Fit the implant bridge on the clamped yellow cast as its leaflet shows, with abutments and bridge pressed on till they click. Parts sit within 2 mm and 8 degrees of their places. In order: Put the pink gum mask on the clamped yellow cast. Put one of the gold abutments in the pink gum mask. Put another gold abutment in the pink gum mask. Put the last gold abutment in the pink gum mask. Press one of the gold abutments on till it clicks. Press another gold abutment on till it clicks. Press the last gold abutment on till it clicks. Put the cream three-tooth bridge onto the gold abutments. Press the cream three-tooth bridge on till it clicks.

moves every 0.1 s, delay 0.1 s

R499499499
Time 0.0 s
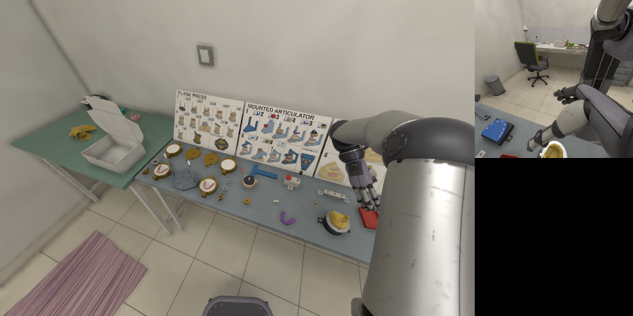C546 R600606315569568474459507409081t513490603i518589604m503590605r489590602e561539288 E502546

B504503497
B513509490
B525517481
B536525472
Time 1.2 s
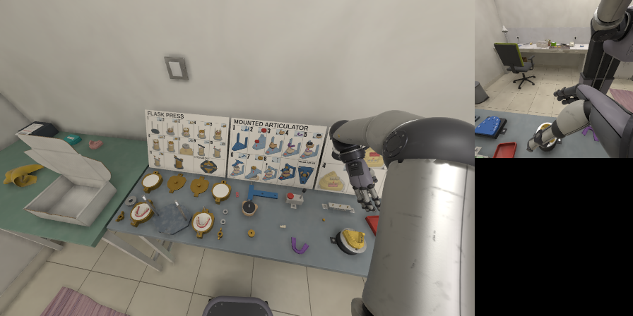C546 R600606314569567474459507409081t513490603i518589604m503590605r489590602e562539286 E502546

hold
hold
hold
hold
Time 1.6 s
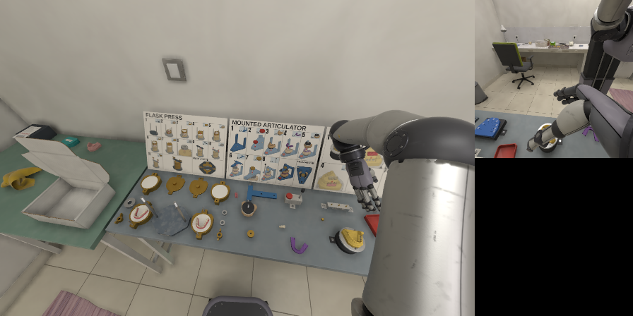C546 R600606315569568474459507409081t513490603i518589604m503590605r489590602e561539289 E502546

hold
hold
hold
R499500499
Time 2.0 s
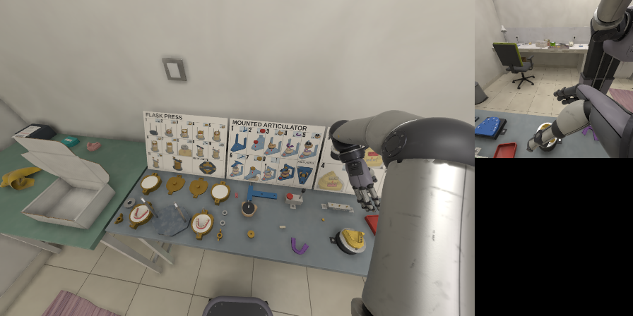C546 R600606315569568474459507409081t513490603i518589604m503590605r489590602e561539288 E502546

R499506499e500507500
R498515500e500516500
R499525499e500525501
R499531499e501529501
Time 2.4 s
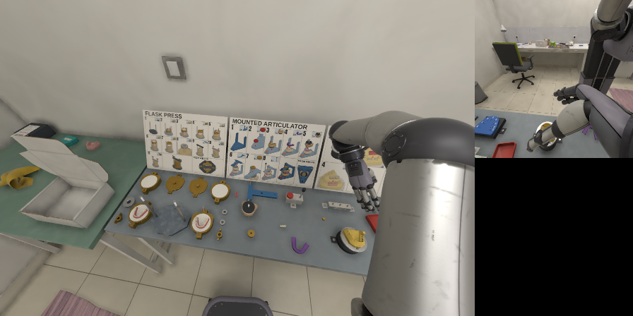C546 R600607315569568474459507409081t513490603i518589604m503590605r489590602e561538288 E502546

R499531499e501530501
R499529499e500529501
R499524499e500527499
R499517499e499521498
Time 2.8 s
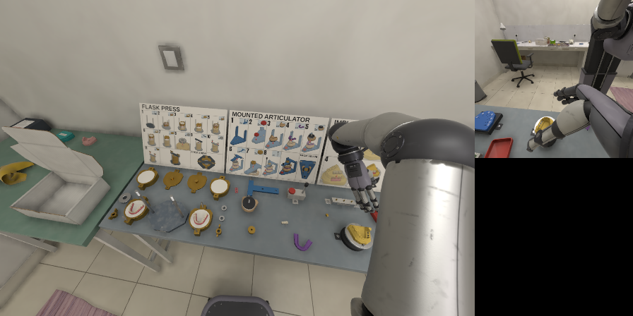C546 R600608315569568474459507409081t513490603i518589604m503590605r489590602e561539289 E502546

hold
hold
hold
hold
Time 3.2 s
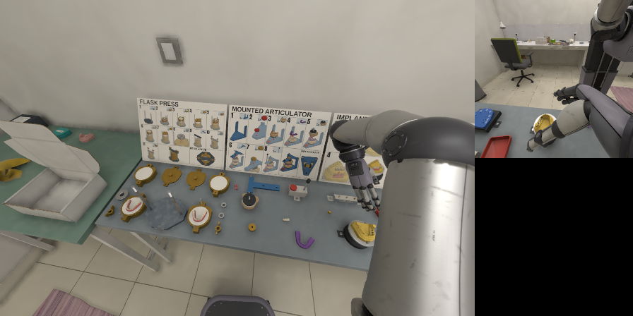C546 R600606315569568474459507409081t513490603i518589604m503590605r489590602e561539288 E502546

Rm500499500
R499499500i498500500m500487500r500493501
Ri497500500m500460488r500468497
Ri496500500m501454471r501447475
Ri497500500m502466461r502456458
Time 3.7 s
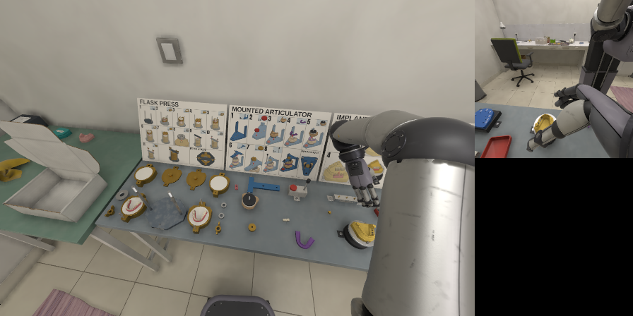C546 R600606315569568474459507409072t513490603i515589604m503560599r490567602e561539288 E502546

Rm502486470r501479462
Rm501496485r501496480
Rr501499494
Rr500500495
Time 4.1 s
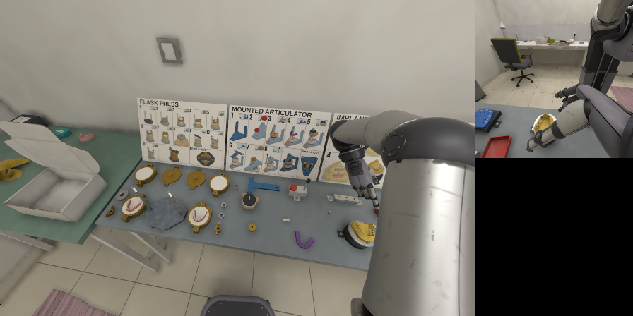C546 R600606315569568474459507409061t513489603i513589604m505537563r492533559e561539288 E502546

R494499500499496501500t500508501i500493501
R486500502497490503500t500511498i499489497
R476499506494482506500t500512494i500487491
R467500509491475508500t500512488i500488487
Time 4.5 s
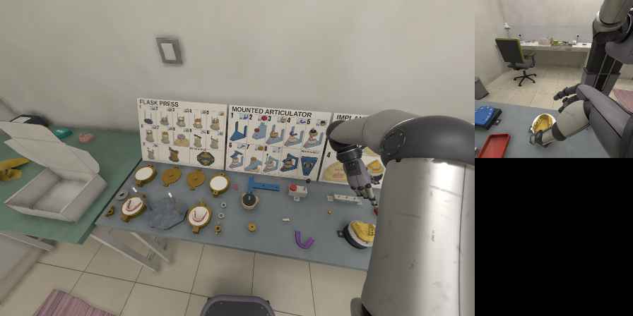C546 R598606316569568477465504406046t513499603i513578603m505537563r491534555e560538288 E502546

R460499511489469509500t500511488i500490490
R455499512488465510500t501511492i501490495
R453499512487463510500t501510497i501490499
R452499513487462510500t501511499i501490500
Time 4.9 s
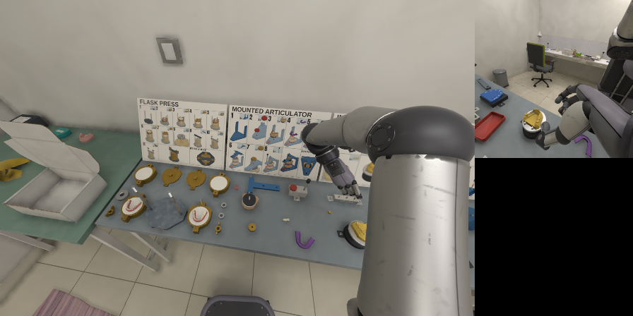C546 R585607320567574493500490400025t514513591i513564591m505537563r491534555e553535288 E502546

R451500513487461509500t500504499i501497499m500500499
R450500514487461509500t499498500i500498500m500500499
R449500514488461509500t500503500i500498500m499500500
R448500515488461509500t500502499i501492498m500500499r500500499
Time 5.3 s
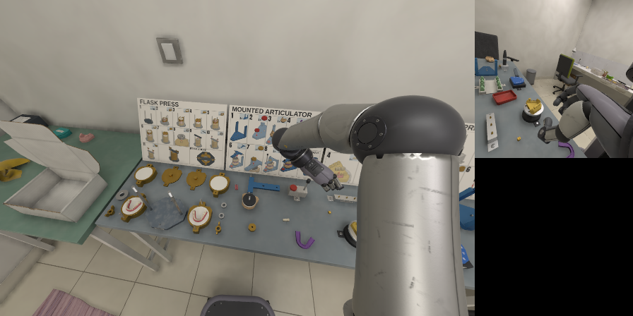C546 R569607325558581509544478413017t513518590i514558591m505537562r491534555e545531287 E502546

R447499515488461509500t500501500i500498500m500500501r501500500
R446500516488461508500t500502499i500497499m500500501e481492493
R444500517489461508500t501509497i501493497m500500498r500500498
R442500518489461508500t501501500i500500501m501500500r499500500
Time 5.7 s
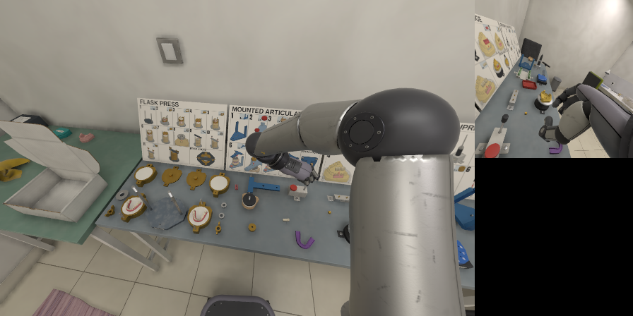C546 R551607331543588520579474445011t514522590i515553590m505537562r492534555e539528285 E502546

R439500519489460508500t500499501i499504502m500500501r500500501
R437500520489460508500t500497502
R435501521490461508500
R434503522491462508500
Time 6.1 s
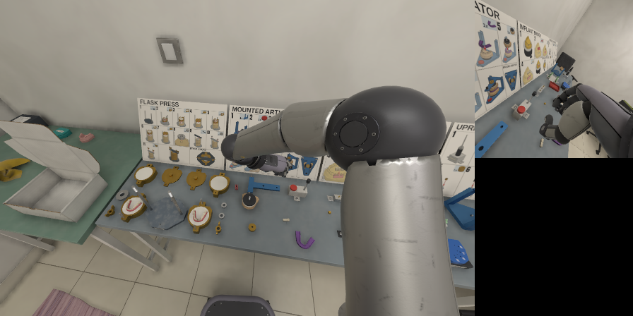C546 R530608338524594523597478489010t514523590i514555592m505536563r492534555e534527283 E502546

R435510522490464508500
R438520521488467508500
R447533519486472508500
R460546515484476506500e489534523
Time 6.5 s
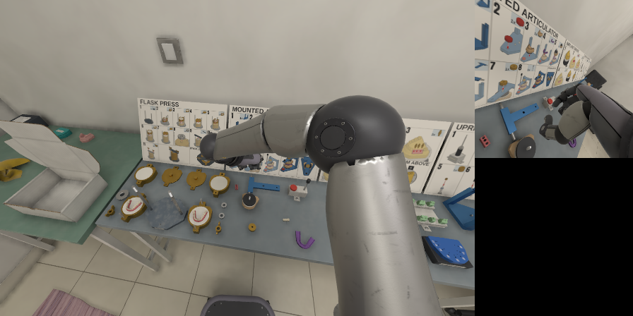C546 R506614346505599515593490535011t514523591i514556592m505537563r492534556e530533288 E502546

R475553511485481504500e491535522
R487552506489487503500
R495545502493493502500
R499536500497497501500
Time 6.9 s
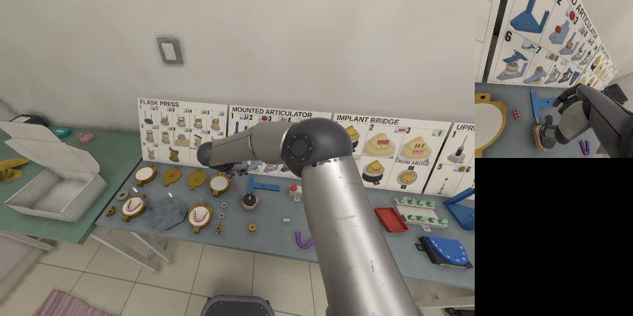C546 R500631348500600501586500552011t514523591i514556592m505537563r492534556e527545295 E502546

R500528499
R500524499
R500518499
R500511499
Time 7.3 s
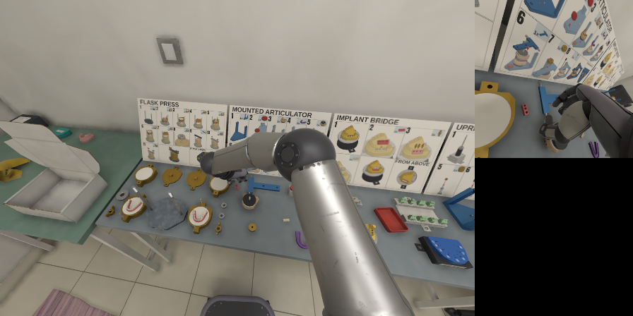C546 R500639348500600500585500552011t514523591i514556592m505537563r492534556e526549297 E502546

hold
hold
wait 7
R499498499
hold
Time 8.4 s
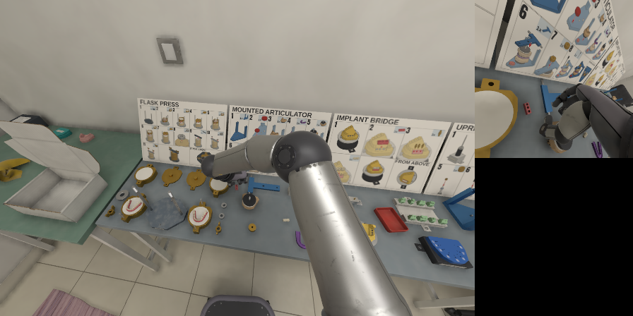C546 R500641348500600500585500552011t514523591i514556592m505537563r492534556e525551297 E502546

hold
hold
R500512508501498499500t500498500i500502500
R499524515501496498500
R499535516501495498500
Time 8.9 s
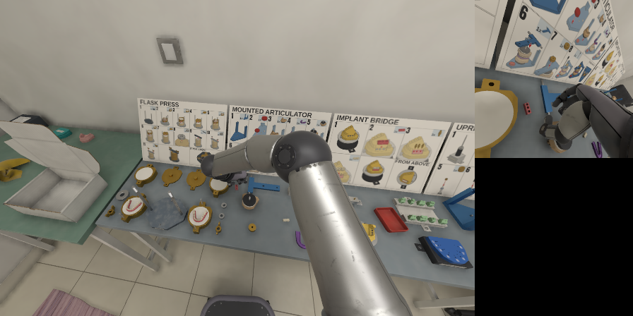C546 R500642350500600500585500553012t514522590i514557592m505537563r492534556e524554298 E502546

R499538511501495498500e495536509
R499533505502496498500e498531507
R500525501e499522504
R500516500
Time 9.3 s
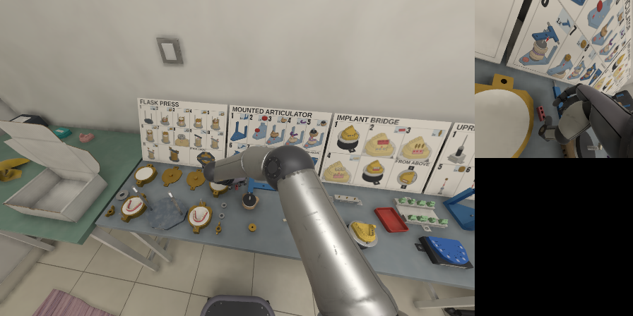C546 R499654353503600501582497557013t514521591i514558592m505537563r492534556e523564300 E502546

R500511499
hold
R500503499
hold
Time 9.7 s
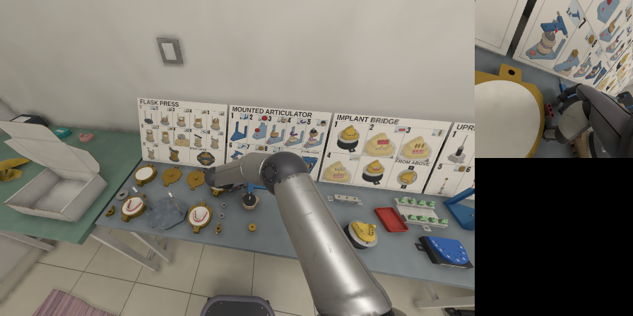C546 R500658353503600502581496558013t514521591i514558592m505537563r492534556e523566301 E502546

hold
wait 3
R499501499t500505500i500495500
hold
R499502499i500495500
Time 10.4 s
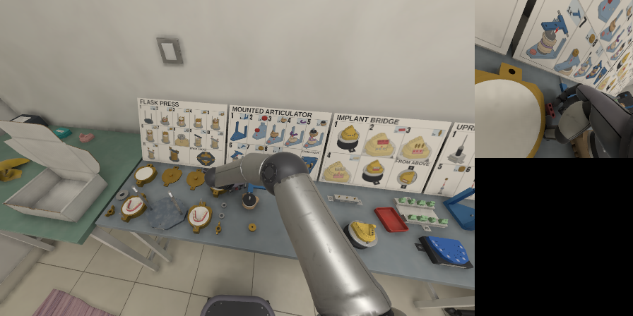C546 R499658353503600502582496558010t514523590i514555592m505537563r492534556e522566301 E502546

Ri500495500
Ri500495500
Rt500502500i500495500
Rt500503500i500495500
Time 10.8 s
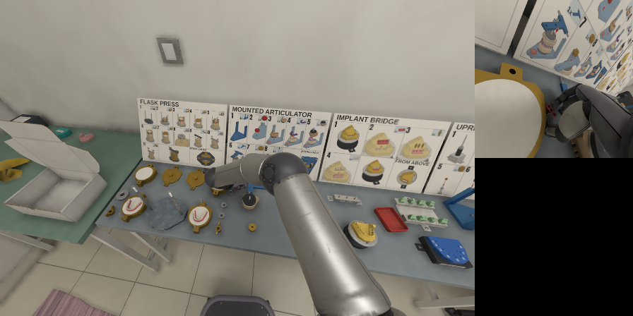C546 R499658354503600502582496558005t514526590i515550591m505536563r492534556e522566301 E502546

Rt500499500i500499500
Rm500500499r500500499
Ri500501500
R500501499m500500499
Rm500500499
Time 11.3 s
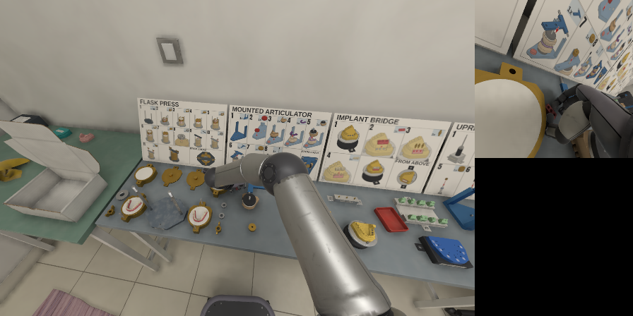C546 R499658354503600502582496558004t514526590i515549591m505537562r492534555e522566301 E502546

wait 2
R500497499t501501500i500499500m500500499r500500499
R500494499r500500498
R500490500m500500498
R499488500t500502500i500498500
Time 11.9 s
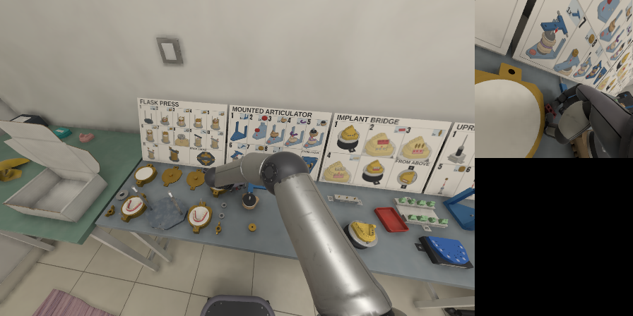C546 R500657353503600502582496558004t515526590i515548591m505537560r492534553e523566300 E502546

R499488499
R499488499
R500488499t500502499i500498499
R500488499r500501499
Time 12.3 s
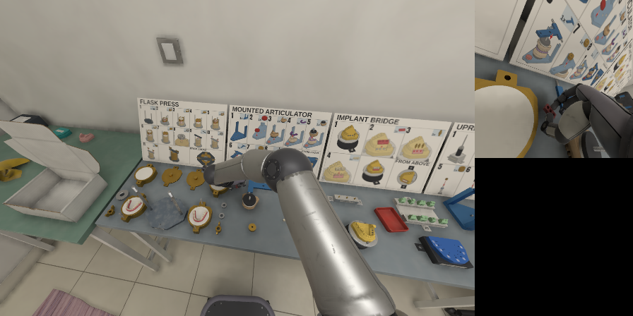C546 R499653353503600502582496558003t515526590i515548592m505537559r492534553e523563300 E502546

R500488499
R500487500
R500487500
R500487499
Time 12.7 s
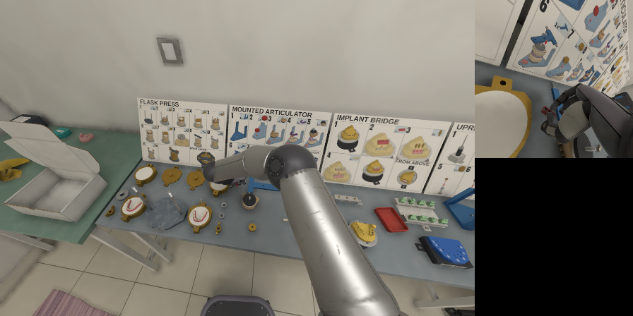C546 R499649353503600502581496558002t515527590i515547592m505537559r492535552e524560300 E502546

R500482499
R500475498
R499462496
R498451492
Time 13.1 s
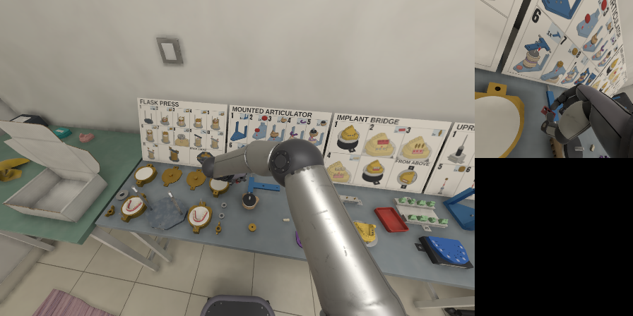C546 R499642353503600502582496558002t515527590i515547592m505537559r492535552e526554298 E502546

R497445481
R495444469
R495445461
R494447459
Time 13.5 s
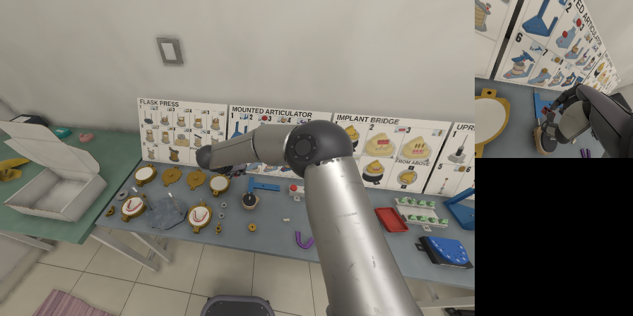C546 R498626347503600503582496558002t515527590i515547592m505537559r492535552e529544295 E502546

R495454462
R496462468
R497476479
hold
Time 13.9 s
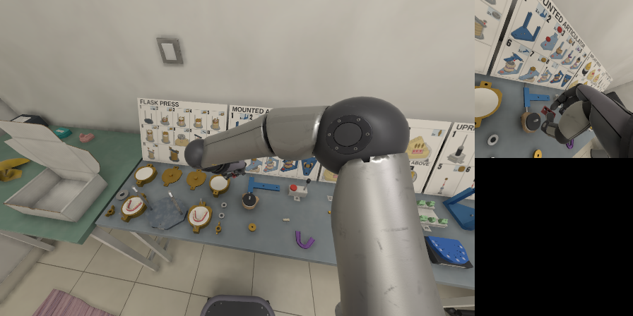C546 R497611335503600503581496558002t515527590i515547592m505537559r492535552e533532287 E502546

hold
R499499499499500500500
R500500500
hold
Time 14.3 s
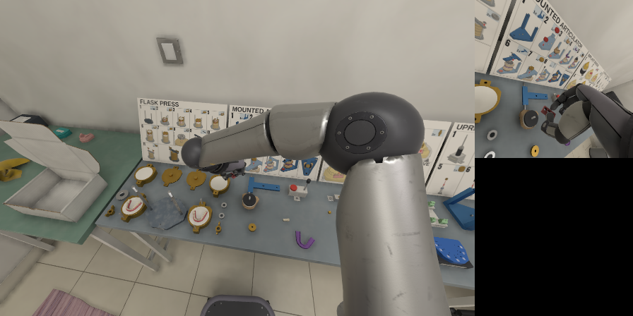C546 R497609334503600502581497558002t515527590i515547592m505537559r492535552e534530286 E502546

hold
hold
B500499499
B500491494
B500477483
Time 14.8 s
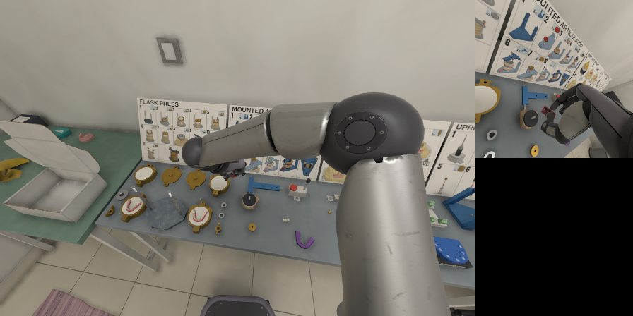C546 R497609334503600502581497558002t515527590i515547592m505537559r492535552e534530286 E502546

B500462471
R506499499 B499450462
B499444458
B499443457
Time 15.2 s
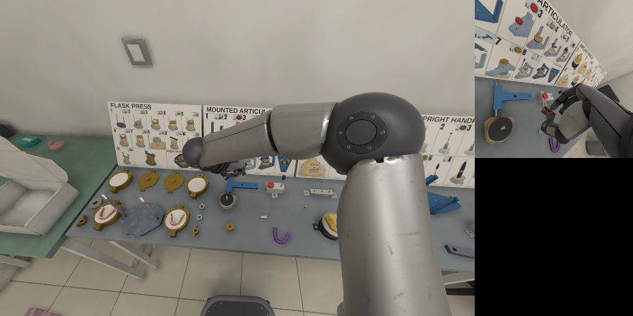C546 R497610334503600502582497558002t515527590i515547592m505537559r492535552e530530286 E502546

B499449460
B499459468
B500473479
hold
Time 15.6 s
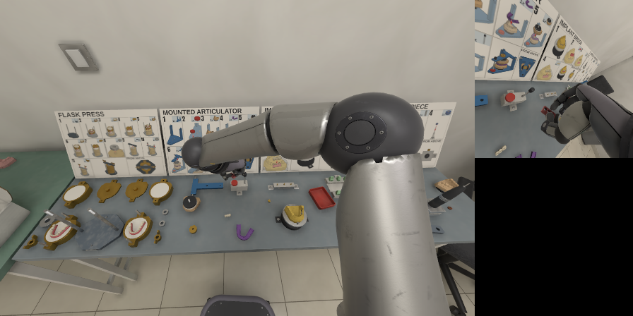C546 R496609334502600502581497558002t515527590i515547592m505537559r492535552e532530286 E502546

hold
hold
hold
hold
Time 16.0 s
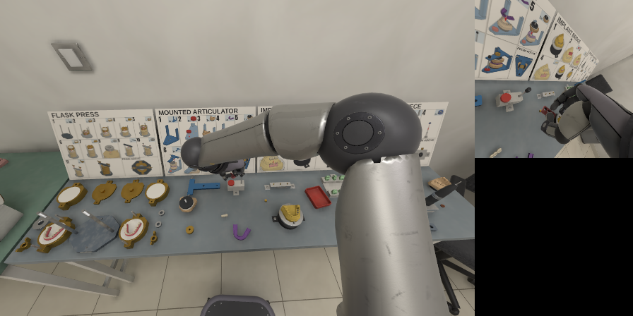C546 R497609334503600502581496558002t515527590i515547592m505537559r492535552e534530286 E502546

hold
hold
hold
E497501
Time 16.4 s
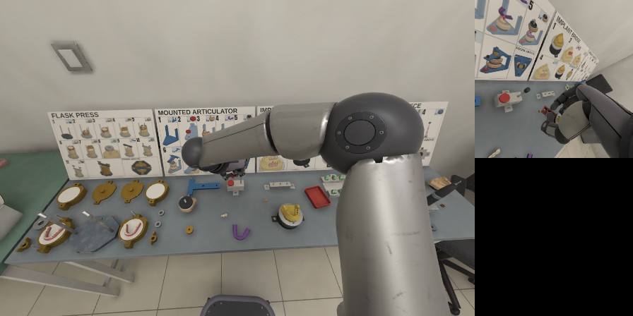C546 R497609334503600502582497558002t515527590i515547592m505537559r492535552e534530286 E502546

E481509
E456521
E437530
E438530
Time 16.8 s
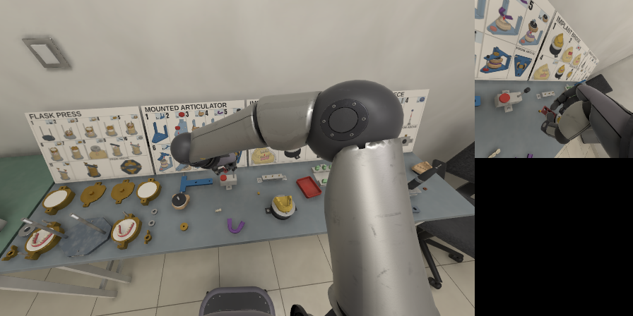C548 R487608333503600502575497566002t515527590i515547592m505537559r492535552e528529289 E497549

hold
hold
hold
hold
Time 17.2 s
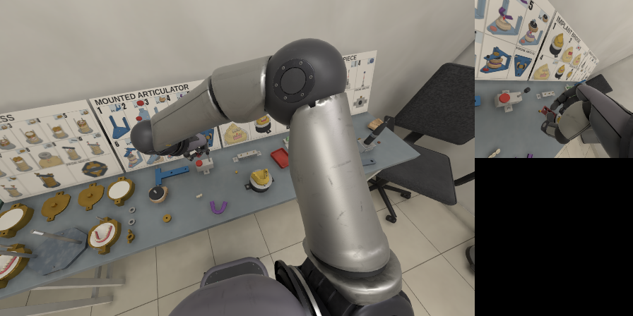C553 R468607331502600502563497578002t515527590i515547592m505537559r492535552e517527295 E486554

hold
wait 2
R504500500500507500500t500502500i500498499
R509501500500516500500
R515502501500525500500m500500499
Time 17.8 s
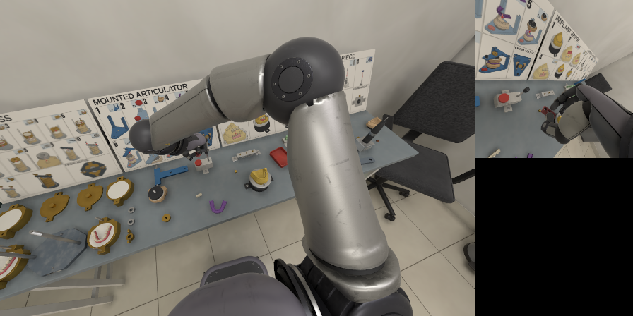C553 R469607331502600502567497574002t515527590i515547592m505537559r492535552e517528295 E486554

R518503501500532500500i500497499
R521503501500537500500
R523503501500540500500
R524503502500541500500
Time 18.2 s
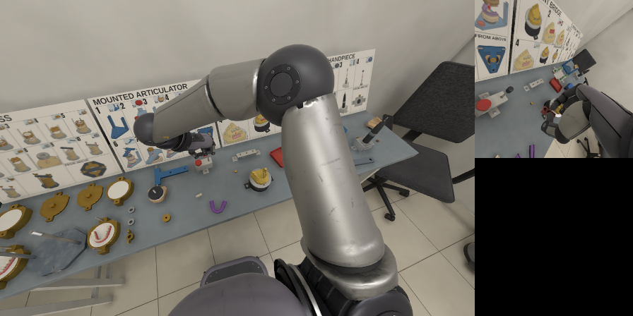C553 R476608331503600501591497542002t515527591i515547592m505536558r492535552e516530297 E486554

R524503502500542500500
R524503502499542500500
R525503502500542500500
R525503501500542500500
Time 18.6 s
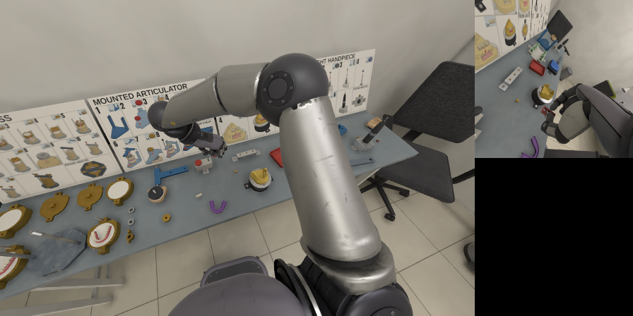C553 R484609332502600500600498495002t515527591i515547592m505536558r492535552e518534300 E486554

R525504502500542500500e513507509
R525504501500542500500
R524504501500542500500
R524503501500542500500
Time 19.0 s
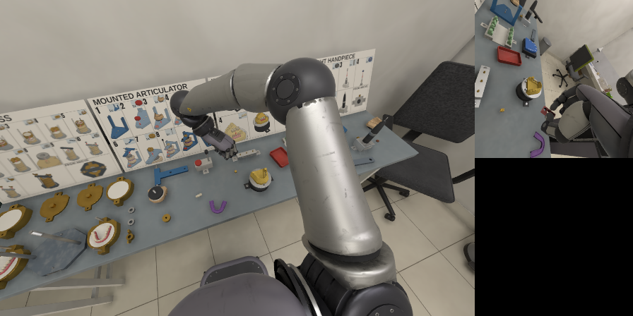C553 R491611332502600499589498454002t515527591i515547592m505536558r492535552e521535302 E486554

R525502502500542500500
R525503501500542501500
R525503501500542501500e538507508
R524503500500542500500e546512508
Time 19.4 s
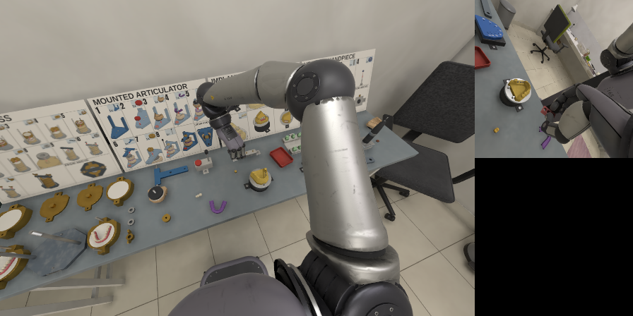C553 R500612333501600499557498418002t515527591i515547592m505536558r492535552e529537305 E486554

R525503501500542500500e552515507
R525503501500542500500e556518504
R525503501500542500500e559521500
R525504500500542500500e558521495
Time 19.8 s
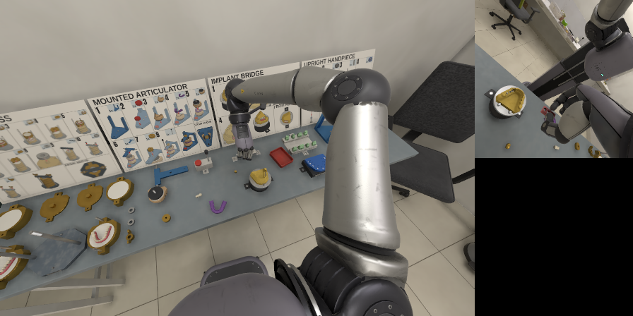C553 R509613334500600499506499400002t515527591i515547592m505536558r492535552e550543307 E486554

R524504501500542500500e557521490
R524505500500542500500e552516485
R523506500500542500500
R522508500500542500500
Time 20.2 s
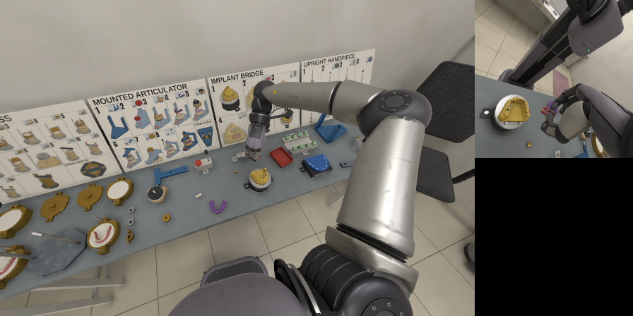C553 R516615334499600499464499407002t515527591i515547592m505536558r492535552e564548305 E486554

R520511500500542500500
R518514500500542500500t500503498i500498499
R516516500500542500500
R514518500500542500500
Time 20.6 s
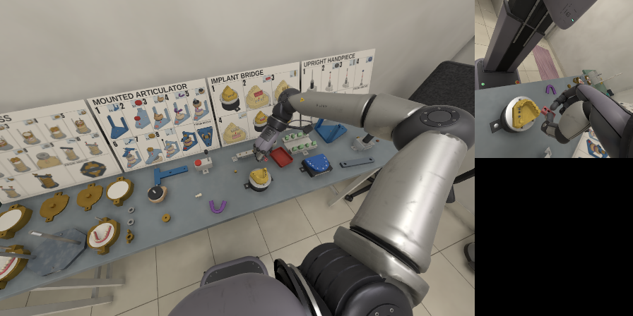C553 R523619335499600500425499434002t515527591i515547592m505536558r492535552e578550297 E486554

R511520499500541500500
R507520499500539500500
R503520499500535500500
R501517499500529500500
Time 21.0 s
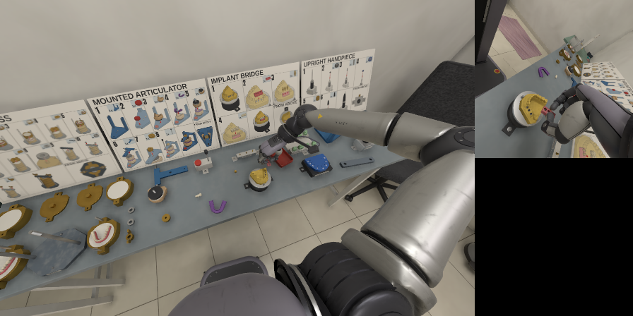C553 R527626335500600500402500480002t515527590i515547592m505536558r492535552e589554287 E486554

R500515499500522500500
R500509499500513500500
hold
R499501500
